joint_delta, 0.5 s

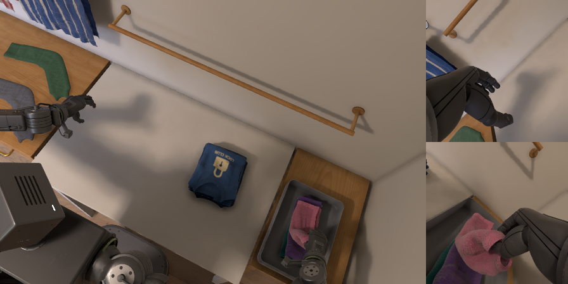R joints 103 103 -122 80 134 -26 -54, 418 -635 929, 29 -1 -96, 96 0 29, 4, tips 8 35 102, 14 50 105, 4 53 106, -11 48 103, -23 47 92. L joints 45 78 -58 141 28 -63 68, 450 239 982, 26 -2 -97, -96 8 -26, 53, tips 13 -7 105, 18 -72 106, 3 -72 106, -11 -72 102, -22 -72 93. Torso joints 731. Base. Camera 94 -347 1999, 41 12 -90, 44 -90 8

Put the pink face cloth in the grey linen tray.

R484505479498500497495496t508526486i503483493m500490496r500497499l500500500 L500500500500500500500501t500500500i500500500m500500500r500500500l499497499 B500500500
